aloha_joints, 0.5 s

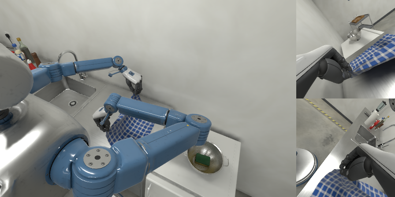R joints 69 31 -95 127 62 -62 8, 424 48 236, 0 -18 -98, 0 98 -18, 0, tips 26 57 177, 37 74 179, 10 66 177, -14 61 80, -31 60 72. L joints 65 28 -75 67 113 -59 -68, 808 44 232, -1 -20 -98, 0 98 -20, 0, tips 22 -51 178, 36 -69 178, 12 -71 179, -14 -61 79, -31 -59 72. Torso joints 637. Camera -10 -437 1149, 63 29 -72, 45 -89 3
[1.134, 0.494, -1.308, 1.173, 1.970, -1.027, -1.185, 0.00, 0.022, -0.051, 0.178, 0.036, -0.069, 0.178, 0.012, -0.071, 0.179, -0.014, -0.061, 0.079, -0.031, -0.059, 0.072, 1.196, 0.536, -1.659, 2.213, 1.077, -1.086, 0.143, 0.00, 0.026, 0.057, 0.177, 0.037, 0.074, 0.179, 0.010, 0.066, 0.177, -0.014, 0.061, 0.080, -0.031, 0.060, 0.072, 0.637]

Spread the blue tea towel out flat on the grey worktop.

[1.015, 0.539, -1.214, 1.039, 2.101, -1.092, -1.459, 0.00, 0.025, -0.090, 0.162, 0.028, -0.054, 0.171, 0.007, -0.055, 0.169, -0.014, -0.062, 0.079, -0.030, -0.059, 0.072, 1.150, 0.300, -1.713, 2.016, 1.010, -1.159, 0.206, 0.00, 0.025, 0.090, 0.162, 0.029, 0.056, 0.171, 0.007, 0.054, 0.169, -0.014, 0.061, 0.080, -0.031, 0.060, 0.072, 0.637]
